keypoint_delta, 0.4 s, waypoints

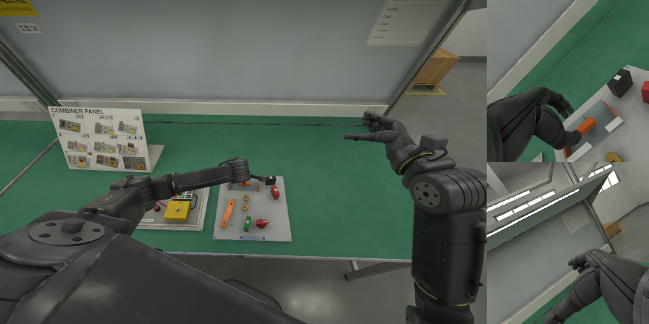R 279 267 335, -65 26 71, 72 -9 69, 81, tips 13 -10 103, 18 89 104, 3 90 105, -11 90 102, -24 88 86. L 3 612 419, 0 100 0, -5 0 -100, 30, tips 13 -18 104, 20 -60 105, 5 -61 105, -8 -33 56, -18 -33 50. Base. Camera 1548, 0 77 64, 100 0 0

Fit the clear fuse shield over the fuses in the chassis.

R500500500500500500500500500 L499537501500501507500501493t500496500i500504500m500505500r500500500l500500500 B500500500
